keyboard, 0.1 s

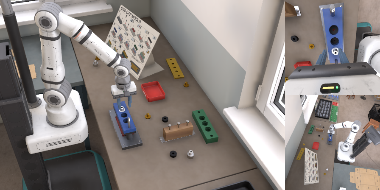R -91 1146 1271, 0 100 0, -95 0 -30, 39. Base. Camera 2015, 0 65 76, 100 0 0

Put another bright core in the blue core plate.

> d19 s13 z4
